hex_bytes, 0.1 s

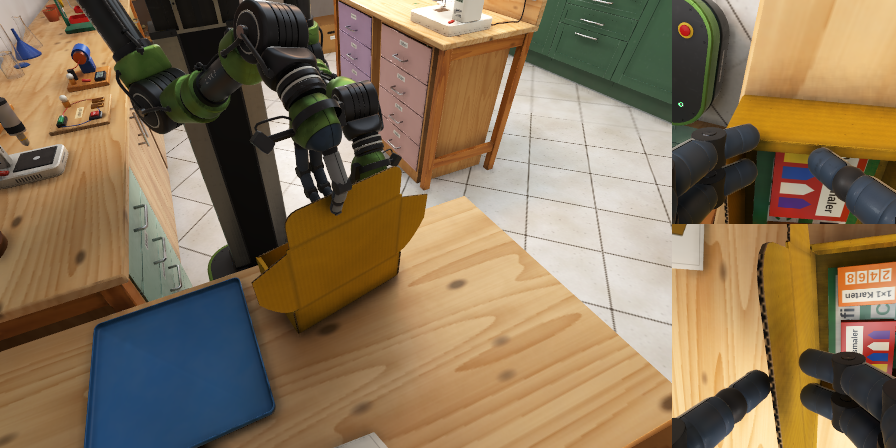R -26 342 411, 12 97 -19, -54 23 81, 17, tips 0 -17 146, 12 18 147, -12 17 147. L 35 535 592, -11 99 -9, 55 -1 -83, 29, tips 0 23 145, 12 -23 147, -12 -23 147. Base. Camera 1407, -3 69 72, 100 5 0

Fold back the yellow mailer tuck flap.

800800800800800800EFF8008278018007D77FE8007D8806800800800800800800BDA800800800800800800800800800800800800
